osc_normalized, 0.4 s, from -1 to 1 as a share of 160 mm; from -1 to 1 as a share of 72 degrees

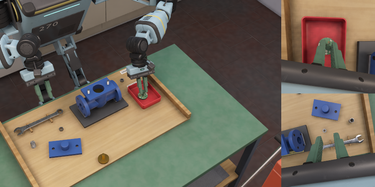R 523 -259 215, 39 -1 -92, -1 -100 0, 26. L 582 156 58, 42 -8 -90, -20 -98 -1, 13. Base. Camera 1468 -558 1341, -52 41 -75, 57 82 5

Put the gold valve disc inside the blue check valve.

[0.287, 0.129, -0.158, 0.000, -0.012, 0.026, 0.53, -0.033, 0.008, 0.111, 0.000, 0.000, 0.000, 0.53, 0.000, 0.000, 0.000]
